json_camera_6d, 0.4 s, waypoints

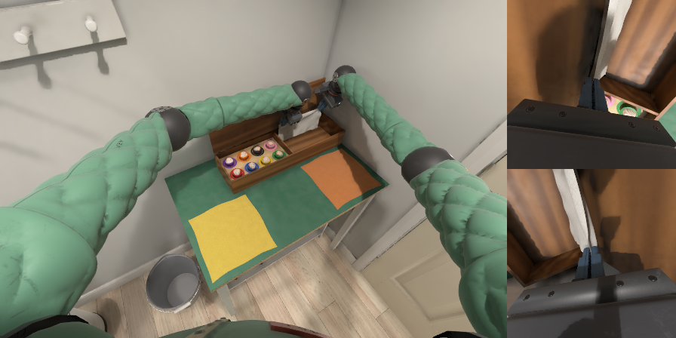R 324 -296 1105, -18 34 92, -47 -86 22, 2. L 133 -209 1037, -18 34 92, 47 86 -22, 2. Base. Head 2 50. Camera 812, 0 -63 -77
{"right": {"position": [0.324, -0.296, 1.105], "rotation": [-0.867, 0.390, -0.311, -0.466, -0.857, 0.222], "gripper": 0.002}, "left": {"position": [0.133, -0.209, 1.037], "rotation": [0.866, -0.389, 0.315, 0.466, 0.856, -0.223], "gripper": 0.002}, "base": [0.000, 0.000, 0.000], "head": [0.035, 0.872]}

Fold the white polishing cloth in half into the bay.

{"right": {"position": [0.326, -0.290, 1.108], "rotation": [-0.867, 0.391, -0.310, -0.465, -0.857, 0.221], "gripper": 0.000}, "left": {"position": [0.134, -0.204, 1.040], "rotation": [0.866, -0.389, 0.316, 0.466, 0.857, -0.222], "gripper": 0.001}, "base": [0.000, 0.000, 0.000], "head": [0.034, 0.872]}
